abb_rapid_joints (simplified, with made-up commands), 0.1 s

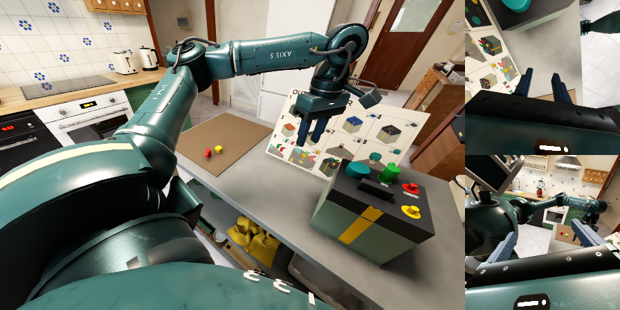R joints 58 29 -6 107 135 -88 137, 332 -126 423, -36 93 -7, 86 36 36, 110. L joints 113 40 -96 93 -72 97 -58, 474 187 224, 0 0 -100, -93 36 -1, 39. Torso joints 356. Base. Head 48 39. Camera 87 64 455, 52 58 -63, 74 -67 0
T_ROB_R: MoveAbsJ [58.5,28.9,-5.5,106.9,135.0,-88.4,136.5], v10, fine, tool0;
T_ROB_R: g_MoveTo 110.0;
T_ROB_L: MoveAbsJ [112.9,40.3,-96.2,93.3,-72.1,97.3,-58.2], v10, fine, tool0;
T_ROB_L: g_MoveTo 38.7;
Set_torso [355.7];
Set_base [0.0,0.0,0.0];
Set_head [47.9,39.0];

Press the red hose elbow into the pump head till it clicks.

T_ROB_R: MoveAbsJ [58.4,28.9,-5.5,106.9,135.0,-88.4,136.5], v10, fine, tool0;
T_ROB_L: MoveAbsJ [113.7,43.7,-98.0,95.5,-72.2,96.8,-50.2], v150, fine, tool0;
Set_base [0.0,0.1,0.0];
